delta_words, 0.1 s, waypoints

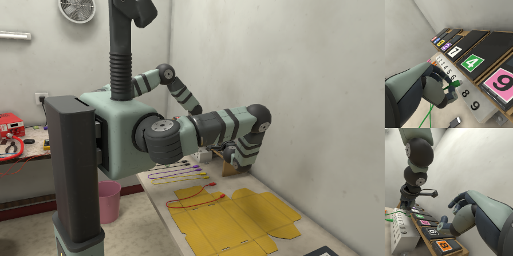R 157 431 1101, -26 51 82, 28 -77 57, 14, tips 14 21 90, 15 58 91, 5 37 63, -9 34 55. L 61 530 1310, 25 96 12, 38 2 -93, 2, tips 13 -28 91, 15 -48 93, 6 -37 53, -8 -36 46. Base. Camera 647, 3 33 94, 100 -8 0

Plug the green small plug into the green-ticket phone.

R away 1 tipaway 0 close 1t500499500i500500500m500500500r500500500 L right 2 up 6 near 11 tipnear 3 cw 3 tipright 2 close 2t503485492i503513491m500500501r500501501 B500500500
